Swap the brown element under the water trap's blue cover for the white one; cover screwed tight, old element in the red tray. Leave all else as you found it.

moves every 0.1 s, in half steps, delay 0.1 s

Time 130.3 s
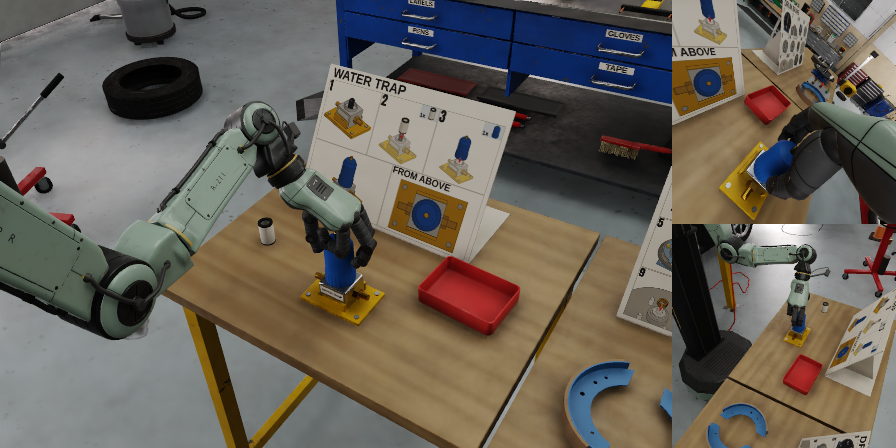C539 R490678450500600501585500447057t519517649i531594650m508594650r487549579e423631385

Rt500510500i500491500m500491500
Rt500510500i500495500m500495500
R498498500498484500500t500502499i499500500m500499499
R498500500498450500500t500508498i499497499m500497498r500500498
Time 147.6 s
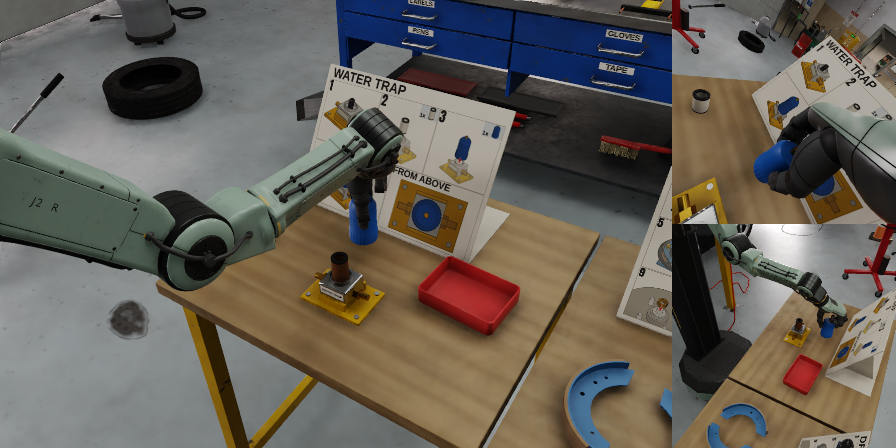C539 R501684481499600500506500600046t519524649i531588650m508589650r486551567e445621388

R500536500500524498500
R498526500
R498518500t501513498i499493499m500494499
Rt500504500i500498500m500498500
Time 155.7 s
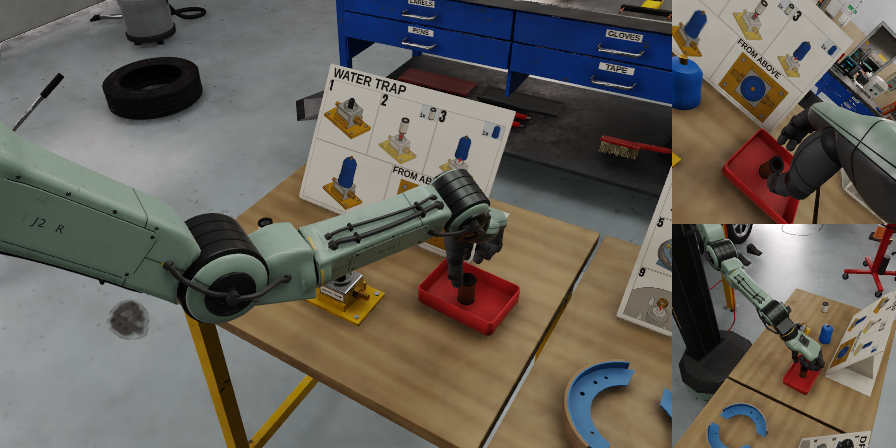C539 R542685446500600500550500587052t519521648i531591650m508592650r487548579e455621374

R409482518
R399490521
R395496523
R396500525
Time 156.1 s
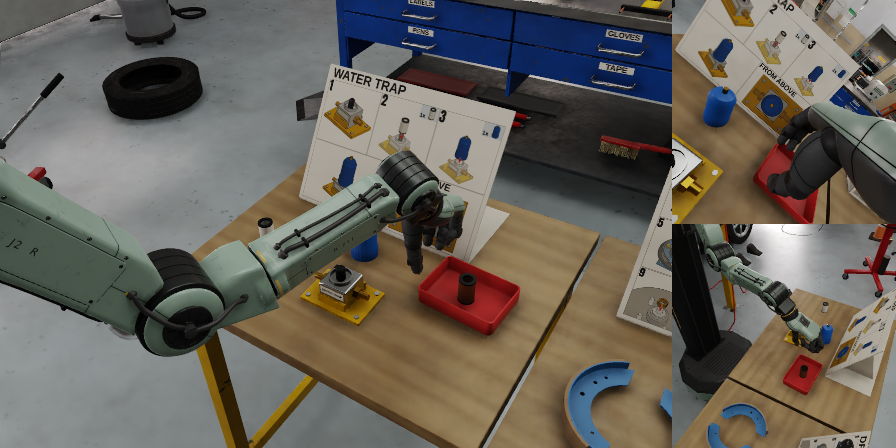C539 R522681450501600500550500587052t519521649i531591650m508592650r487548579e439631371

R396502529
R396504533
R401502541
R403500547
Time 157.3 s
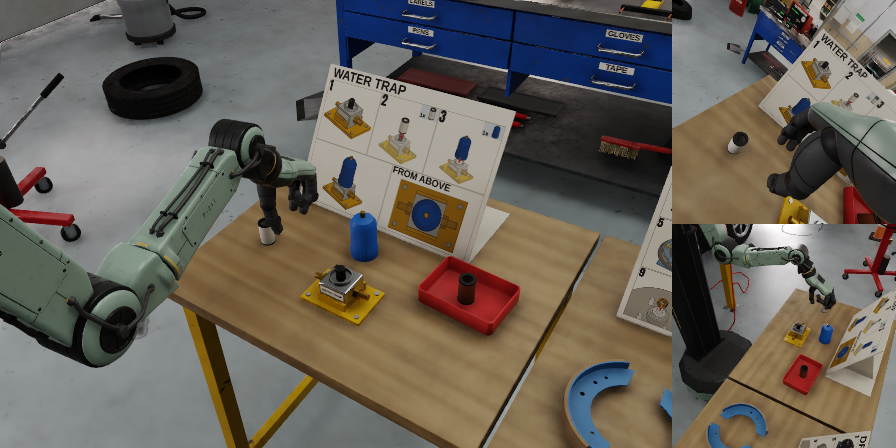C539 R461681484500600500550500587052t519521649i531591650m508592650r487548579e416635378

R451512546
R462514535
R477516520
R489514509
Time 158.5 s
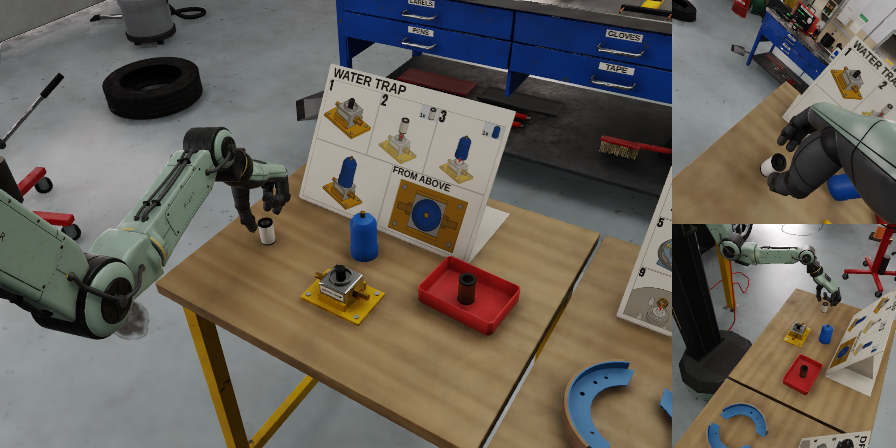C539 R450693494500600500550500587043t520526648i531588650m508589650r487549578e414633383

R500518500t499505500i500492500m500493500
R500508500t500509500i500490500m500490500
R500504498t500510500i500489500m500489500
Rt500508500i500496500m500495500
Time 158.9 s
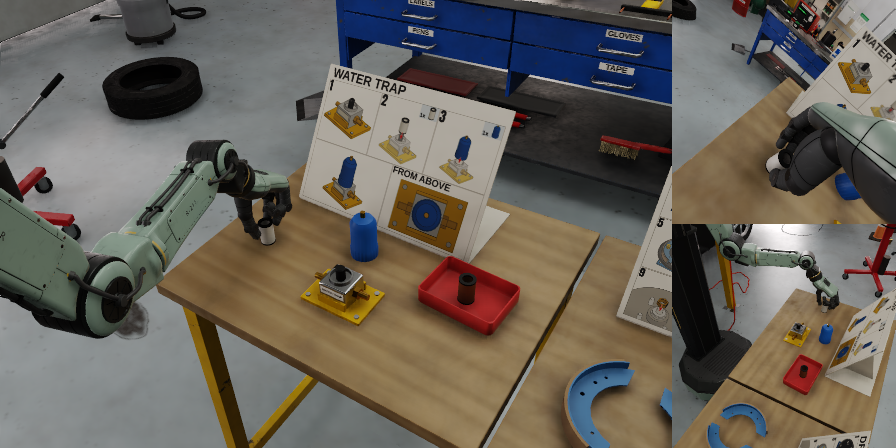C539 R450697494500600500550500587028t520532648i531579650m508580650r487548580e414633383

R500500500t500498500i500498500m500499500
Rt500505498i499498499m500496498r500500498
Rt501511496i499495498m499493497r500500496
R500498500t501517495i499493497m499491496
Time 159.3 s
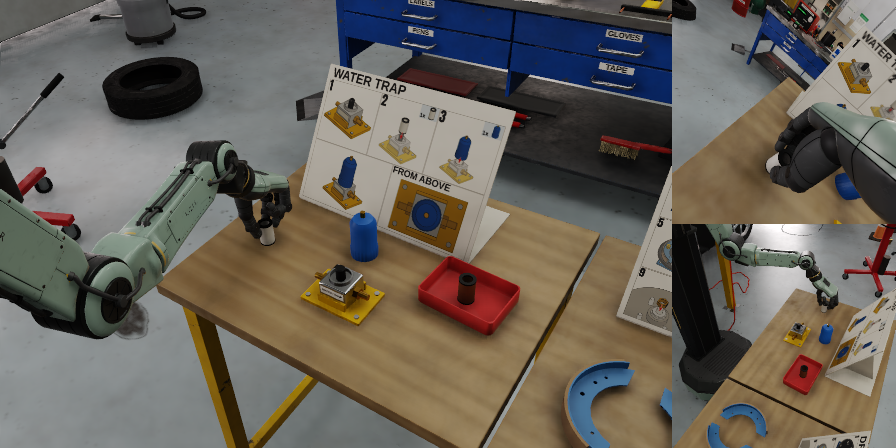C539 R450697494500600500550500587024t520533648i530575650m508578650r487549579e414633383

R500482500t501515496i499494498r500500496
R500462498t500509498i500497499m500493498r500500497
R506438494r500500497
R515420485t500510498i499497500r500500497
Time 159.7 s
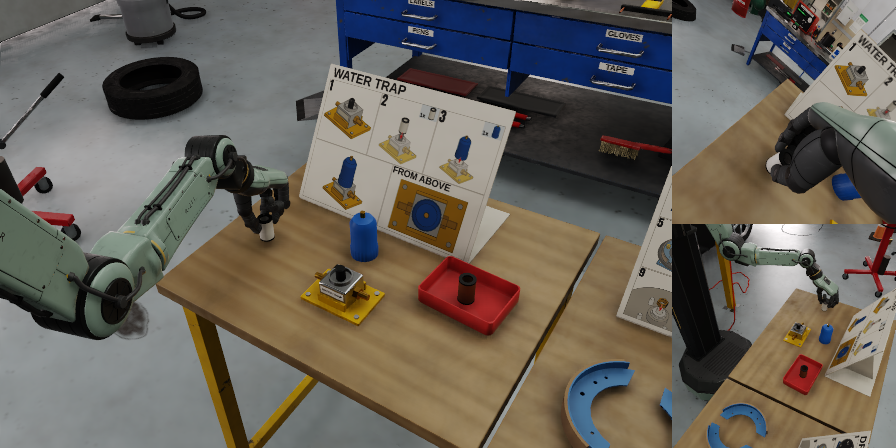C539 R450691493500600500550500587021t520535648i531574649m508578650r487549574e414634382

R530418468t500512497i499496499m500492497r500501497
R545428451498500500500t500514497i499495499m500491497r500501497
R558448436t500515496i499494498r500501497
R565464429i499493498m500490496r500501497
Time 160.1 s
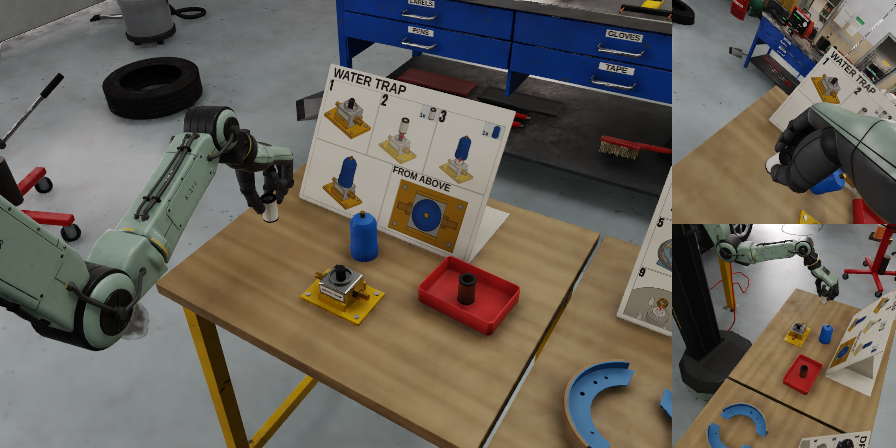C539 R458675485500600501550499587021t520535648i530574649m508578650r487550570e416635377

R569482423t500515496
R571492423
R571500423r500502499
R569502425
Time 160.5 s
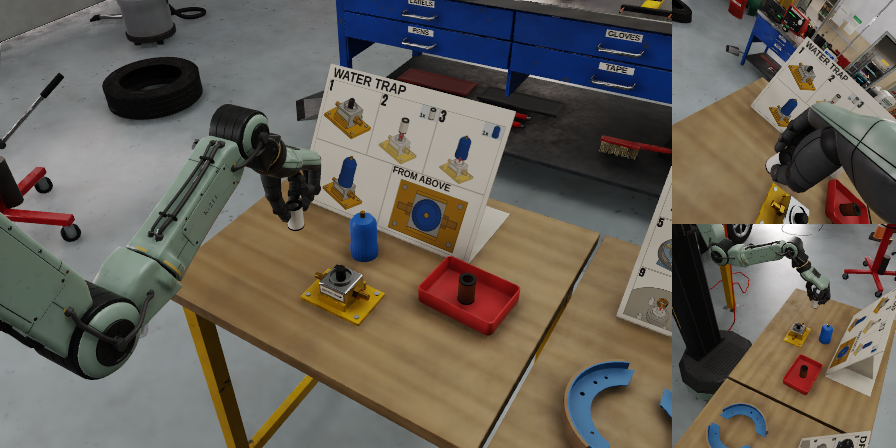C539 R473671469500600500549500587021t520535648i530573649m508577650r487550568e419638369

R561506432
R554508440
R543512453
R532514464
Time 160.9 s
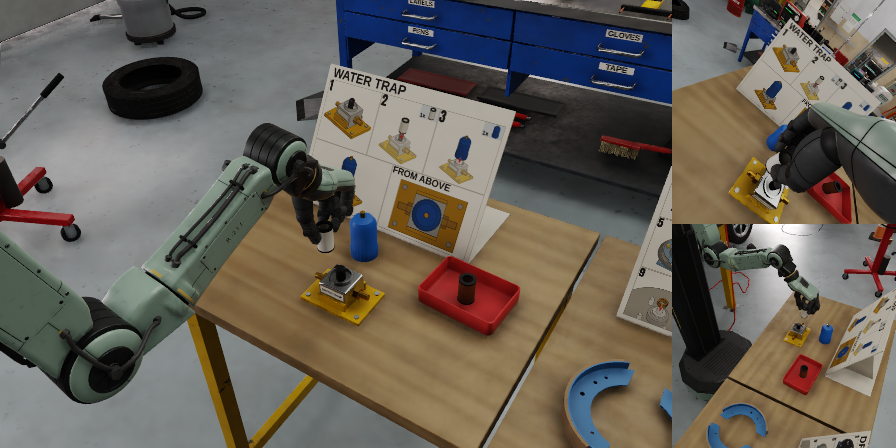C539 R486672454500600500550500587021t520535648i530573649m508577650r487552567e420639363

R521514479
R509512489t498510497i500497499m500492497
R504508496
hold
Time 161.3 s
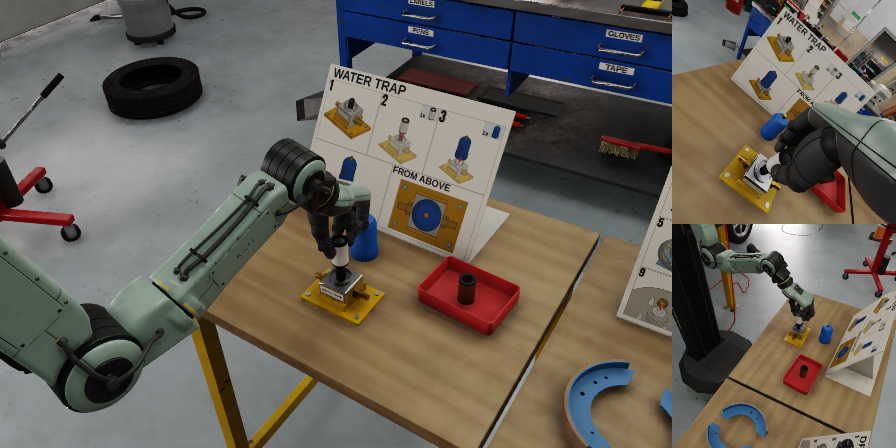C539 R490675450500600500550500587021t520535648i531573649m508577650r487552567e420639362

hold
R496506502
R496512502
R496518502
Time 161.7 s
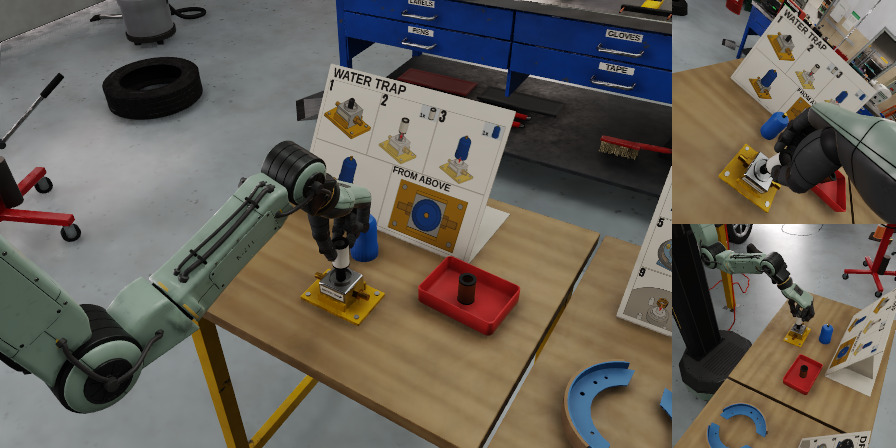C539 R489676450500600500550500587021t519535648i531573649m508577650r487552567e420639362

R498520502
R500526500t500511498i499498500
R500528498
R500524498
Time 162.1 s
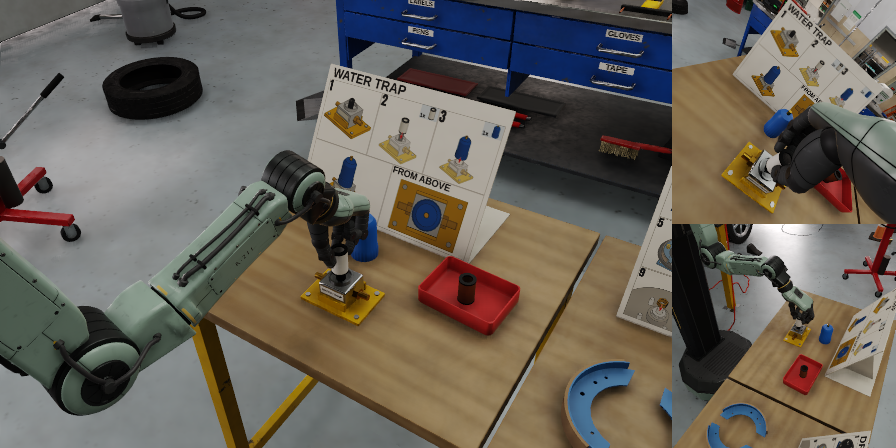C539 R489682450500600500550500587022t519535648i531573649m508577650r487552567e419639361

R500518500
R500510500
hold
Rt501512497i499497499
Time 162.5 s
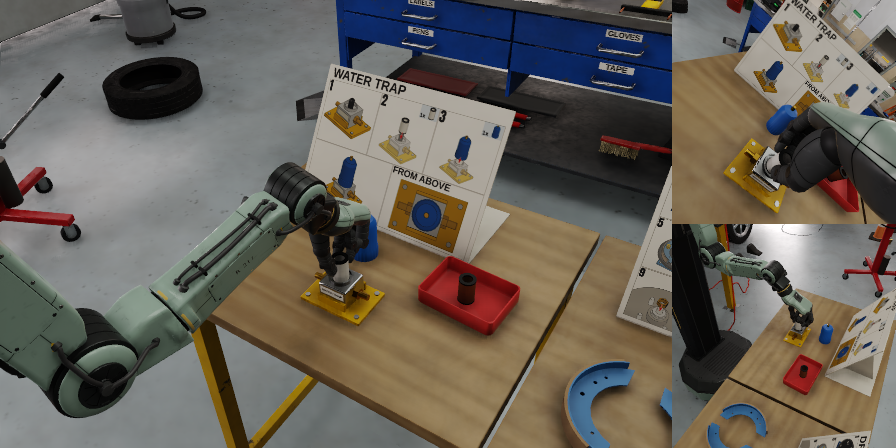C539 R489685450500600500550500587022t519535649i531573650m508577650r487552567e419639361

Rt501511497
Rt500509498i500498499m500494498
R500500500500498500500t500503500i500499500m500498500
R500500500500496500500t499500500i500501500m500501500
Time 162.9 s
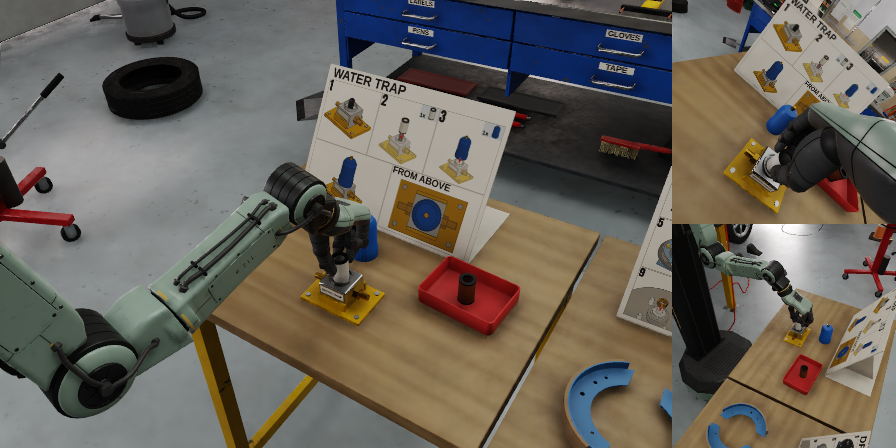C539 R489685450500600500549500587022t519534649i531573649m508578650r487552567e419639361

Rt500499500
Ri500501500
Rt500499500i500501500m500501500
Rt500497500i500504500m500503500
Rt500493500i500510500m500507500r500498503
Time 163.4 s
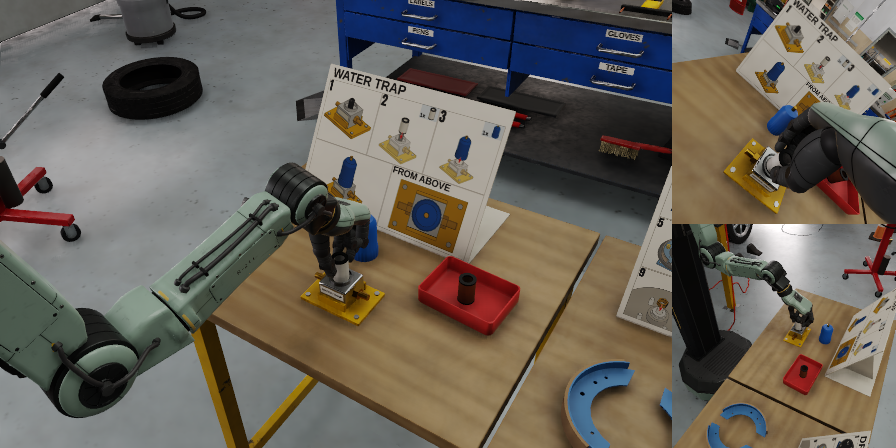C539 R489685450500600500548500588027t519532649i531575650m508580650r487552567e419639361

Rt500490500i500513501m500509500r500497507
Rt500491500i500512501m500509500r500497508
Rt500495500i500507500r500498508
Rr500499506
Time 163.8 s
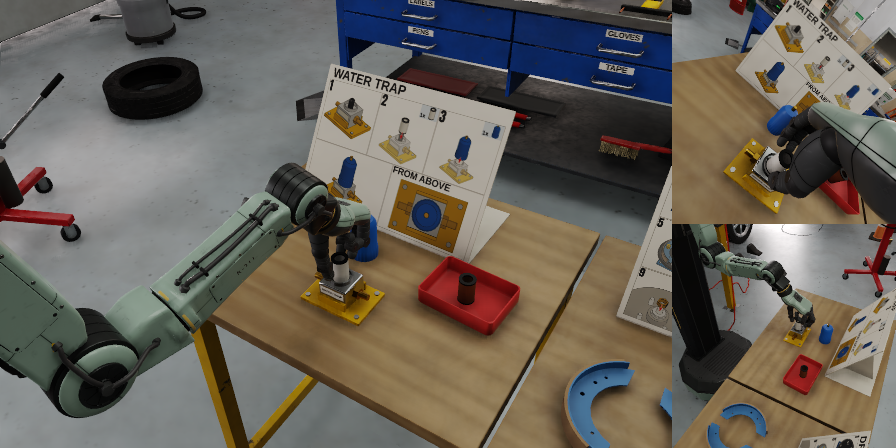C539 R489685450500600500548500588049t519522649i531589650m508590650r487549576e419639361

hold
R500494500i500501500
R500480500t500496500i500504500m500503500
R500462502t500493500i500507500m500507500
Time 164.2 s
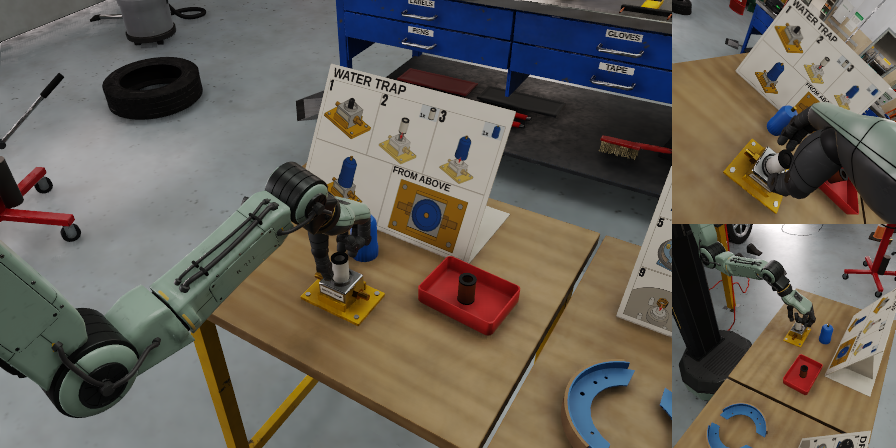C539 R489683450500600500548500588051t519521649i531591650m508592650r487548579e419639361

R502444506500498500500t500490500i500510500m500510500
R507436518i500508500
R517444541500496500500
R524460562
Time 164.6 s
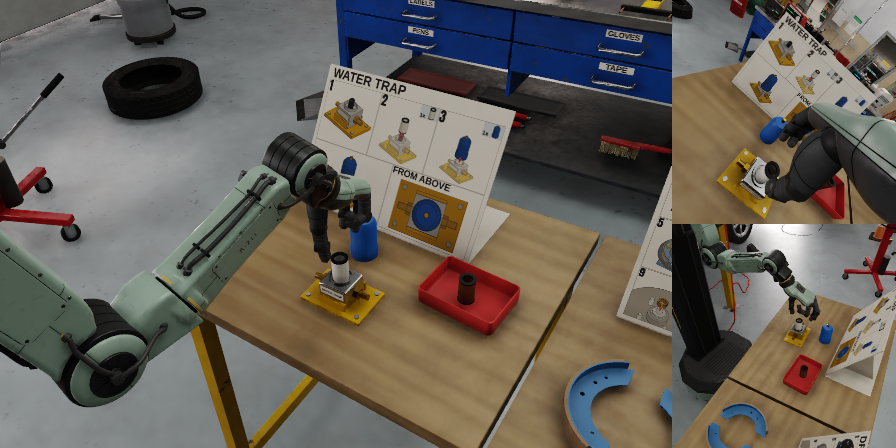C539 R491670455500600500546500589071t519512649i531601650m508601650r487548579e424637366

R530478580498496500500
R532492586500494500500
R529502578
R525508564502496500500
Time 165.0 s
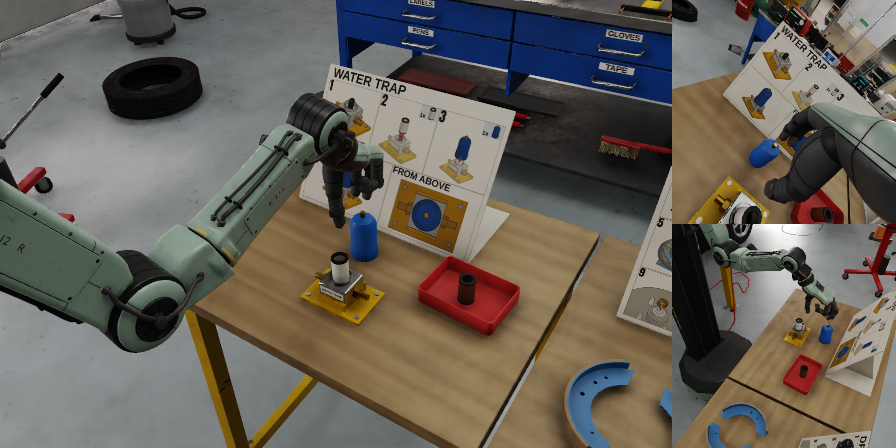C539 R498668472500600499544501590071t519511649i531602650m508601650r487548579e434630380

R517514547502496500500
R512518533502496498500
R507518518502496498500
R503514508
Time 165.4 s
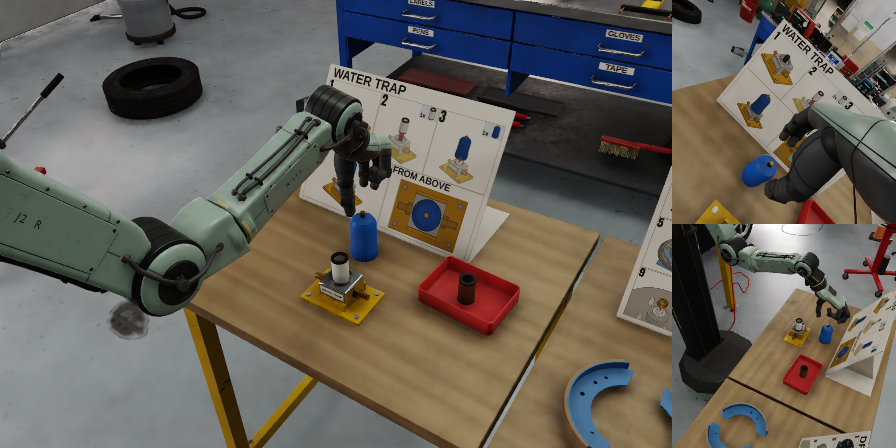C539 R501671480500600499540501591071t519511649i531602650m508601650r487548579e438625386

hold
hold
hold
hold
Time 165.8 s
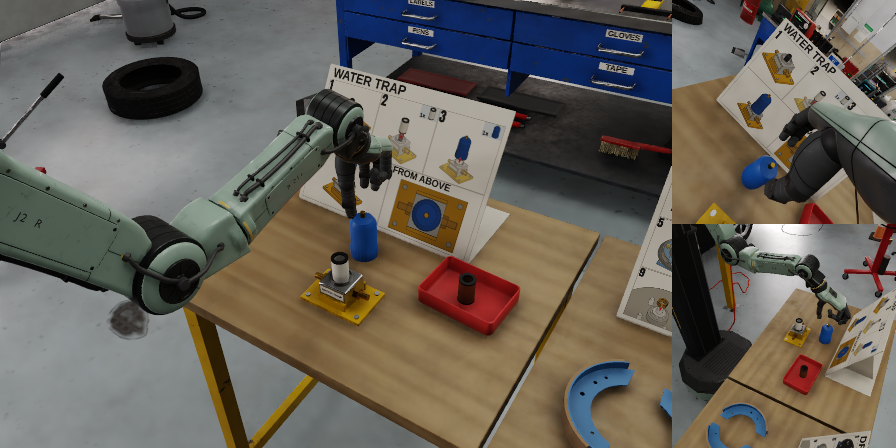C539 R501672481500600500540500591071t519511649i531602650m508601650r487548579e438625386

R502518500t500502500i500497500m500497500
R502538500t501505500i500498500m500498500
R500556500t501510499i500496500m500496499r500501498
R500562500t500501500i500499500m500499500r500500501
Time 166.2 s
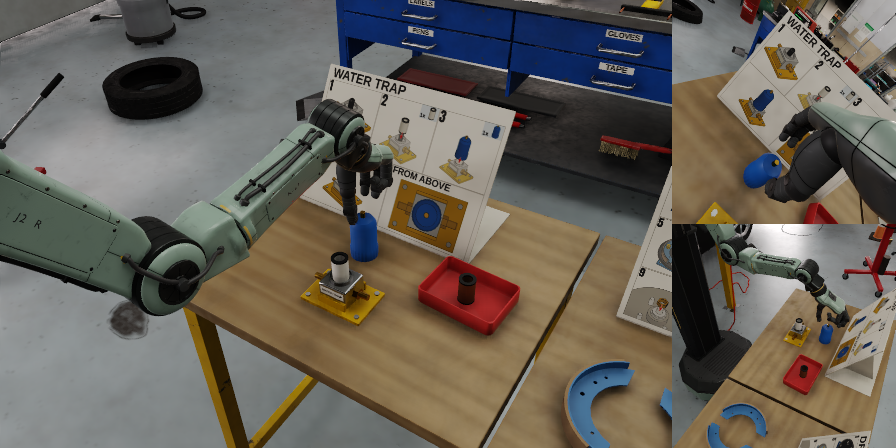C539 R501680481500600500540500591064t520516649i531599650m508599650r487548579e438626386

R498558500r500500501
R500548500t499500500i500498500m500499500
R500534498t500506500i500495500m500495500
R500520498t500510500i500491500m500491500
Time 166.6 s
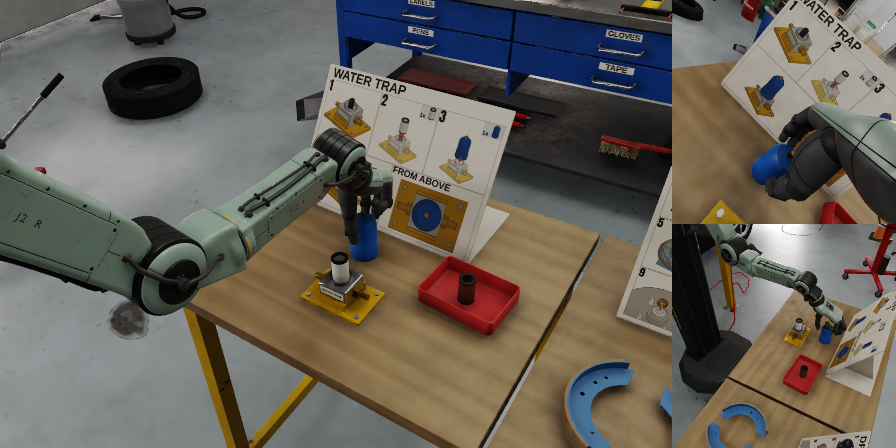C539 R501690481500600500540500591060t519518649i531596650m508597650r487548580e438626386

R500508500t500511500i500490500m500489500
R500502500t500509500i500489500m500489500
Rt500502499i500500499m500499499r500500499
Rt501510498i499499499m499497498r500500497
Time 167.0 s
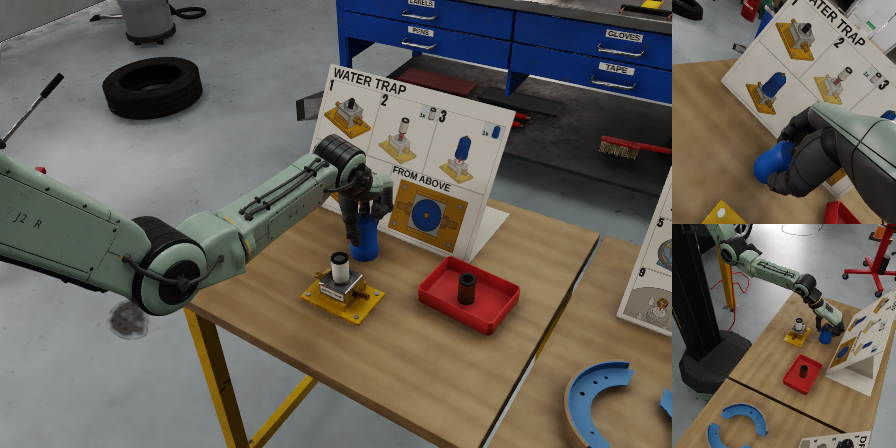C539 R501691481500600500540500591048t519522649i531588650m509589651r487548580e438626386

Rt502517496i499496499m499495497r500500496
Rm500493498
R500498500t501517497i500491499m500490498r500500497
R500490500i499490499r500500497
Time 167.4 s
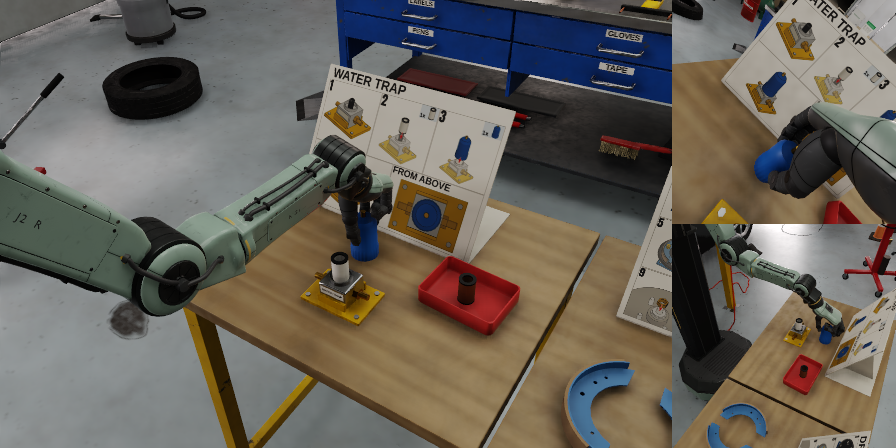C539 R501692481500600500540500591046t520525648i531590650m508591650r487548576e438626386

R500478500500498500500r500500497
R500466502500486500500r500500497
R500456500500476500500i499492499r500501497
R502444498500468500500
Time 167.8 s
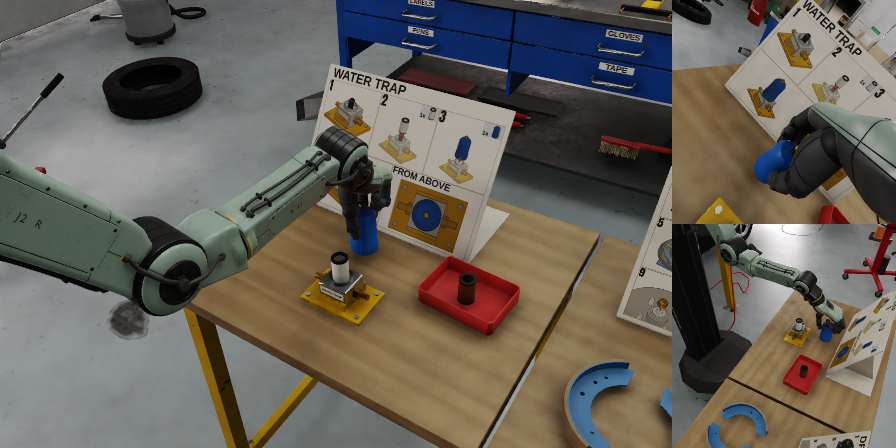C539 R501685481501600500532500595046t520524648i530589650m508590650r487549572e439625386

R500438496500464502500t500517497r500501497
R497434490500462502500
R493434482500462502500
R488440475498462502500r500502498
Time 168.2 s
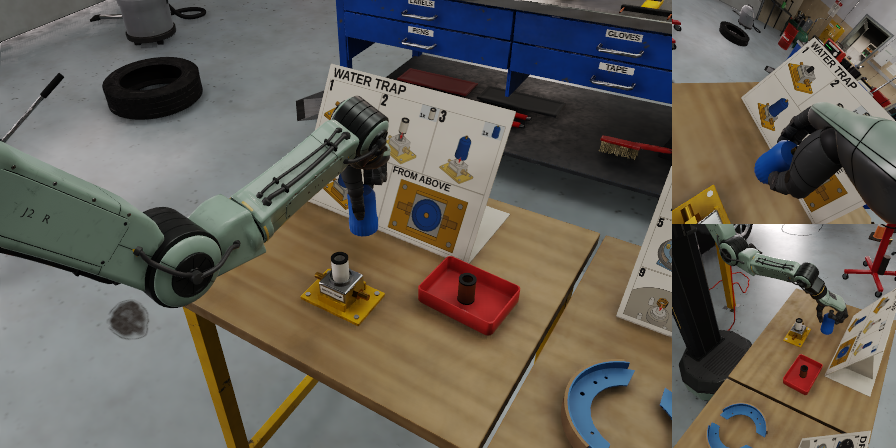C539 R500671478501600501504499600046t519524648i530589650m508590650r487550569e444622386

R488446465498462502500
R485458455500462502500
R482474445498462502500
R480488441498464502500
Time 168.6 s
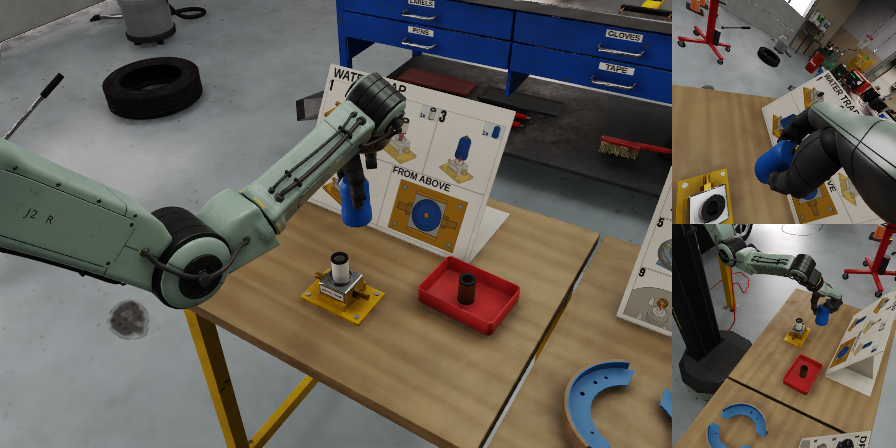C539 R496662469501600500475500597046t519524648i530589650m508590650r487552567e446622384

R480494443498464502500
R480500447498462502500
R483502451498462502500
R485504459498462502500
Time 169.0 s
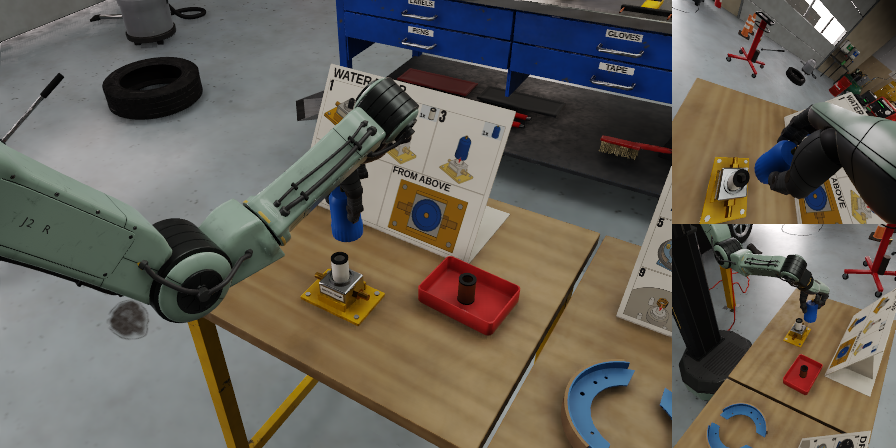C539 R492661457501600501450500586046t519524648i530589650m508590650r487552567e447623380

R488504467498462500500
R490506473498462502500
R490506479498464502500
R495506486498466500500
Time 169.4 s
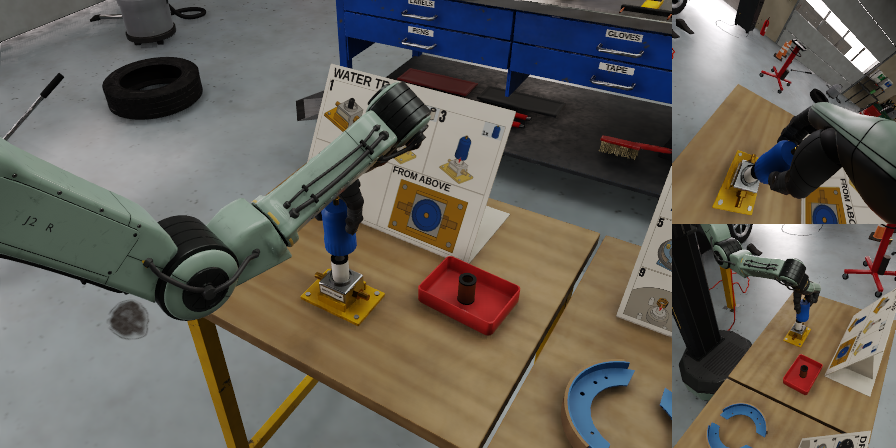C539 R490662451500600500427500569046t519524648i530589650m508590650r487552567e450622381

R498506494498470500500
R498504498498484502500
hold
R500498498500500500500
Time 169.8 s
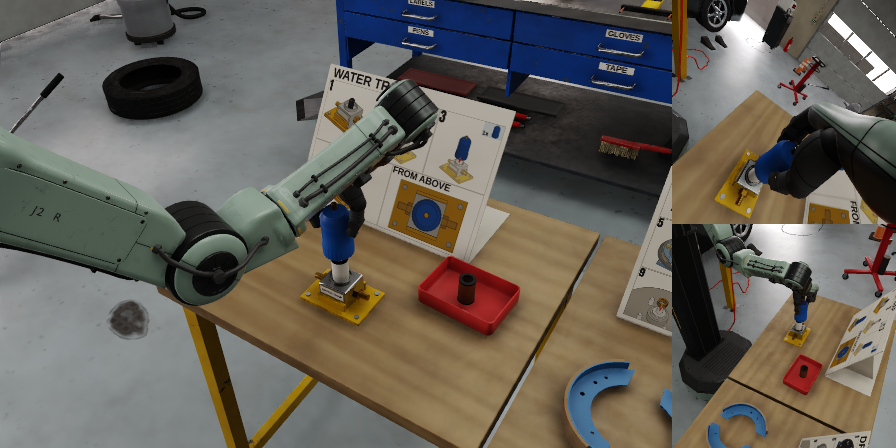C539 R490663450500600500418500558046t519524648i530589650m508590650r487552567e452619383

hold
R500502498
R502514498500496500500
R502528496500490500500
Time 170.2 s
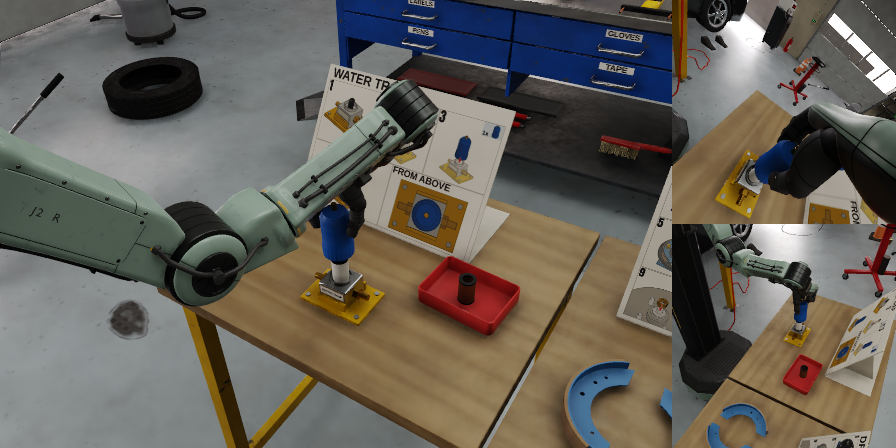C539 R490664450500600500418500557046t519524648i530589650m508590650r487552567e452619383

R502538496500484500500
R500544498500478500500
R500540500500482500500
R500532500500488498500
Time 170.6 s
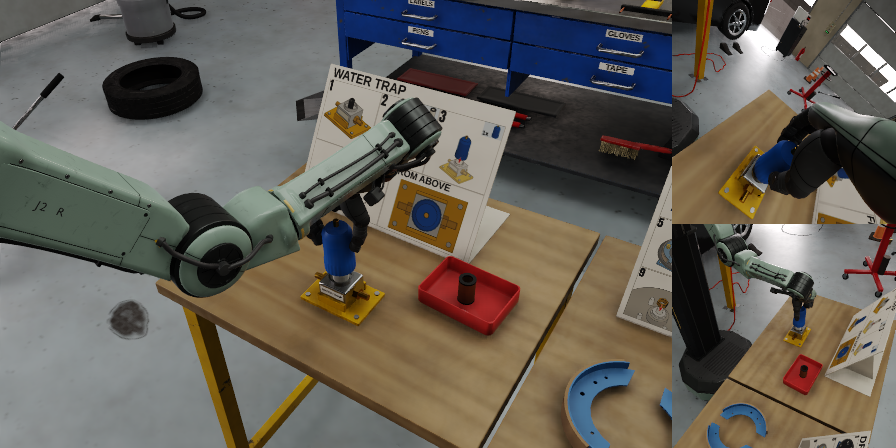C539 R490673449500600500411500545046t519524648i530589650m508590650r487552567e454617386

R500522500
R500514500500498500500
R500510500
R500508500
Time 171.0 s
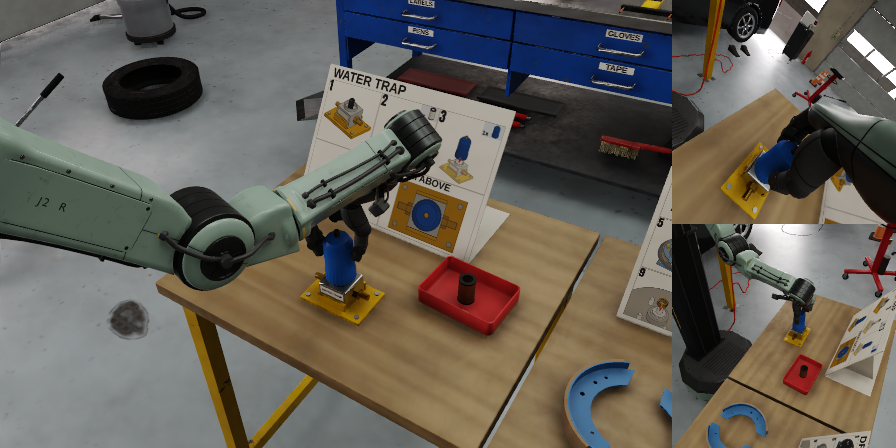C539 R490677449500600500410500543046t519524648i530589650m508590650r487552567e454616386

R500506500
hold
hold
R498504502500514500500
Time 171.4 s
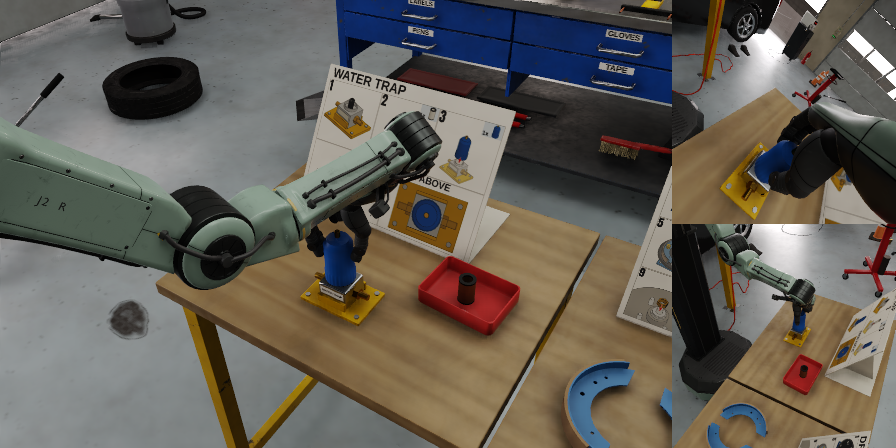C539 R490678449500600500410500543046t519524648i530589650m508590650r487552567e454616386

R498504504500530500500
R498504504500554498500
R498504502500574498500
R498504502500582500500
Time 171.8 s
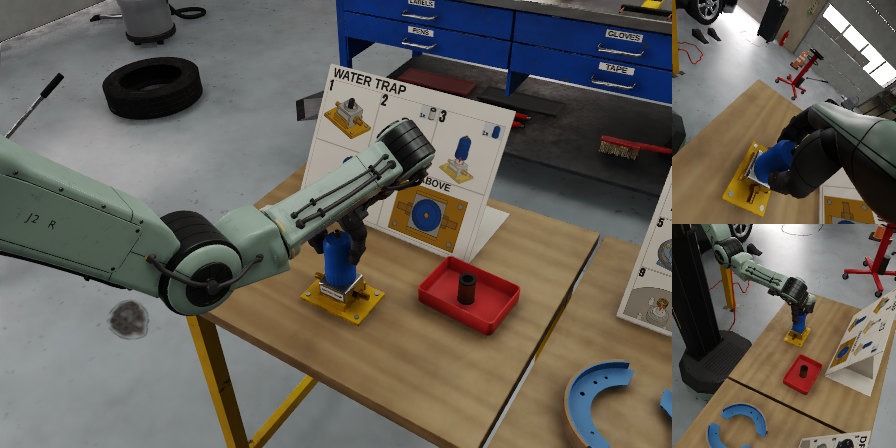C539 R490678450500600499432501573046t519524648i530589650m508590650r487552567e447624378

R500504502502584500500
R500504502502584500500
R500504502500582500500
R500504502500576498500
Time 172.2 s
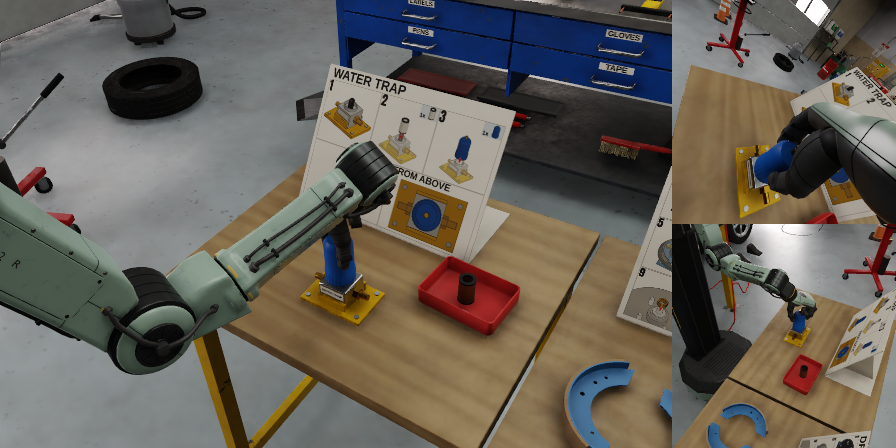C539 R490678450499600499487500599046t519524649i530588650m508590650r487552567e433634368

R500504502500572498500
R502504500502570498500
R502504500502568498500
R500504500500566498500
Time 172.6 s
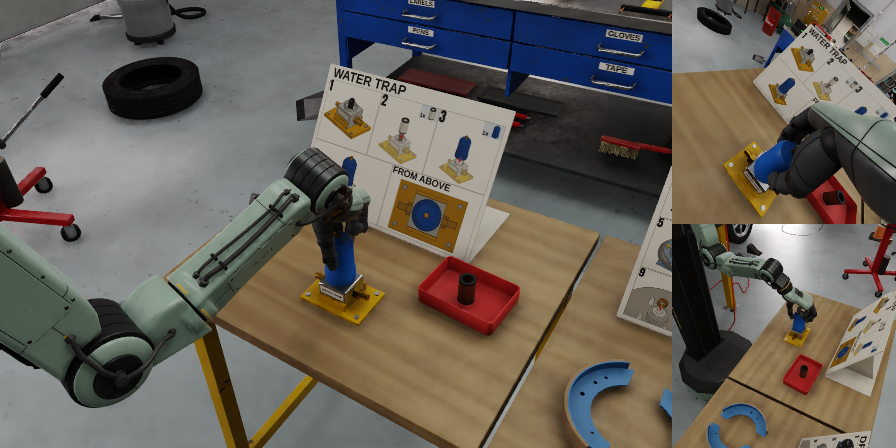C539 R490678450500600500539500592046t519524649i530588650m508589650r487552567e422639362

R502504500500564500500
R502504500500562500500
R502504500500562498500
R502504500498562498500
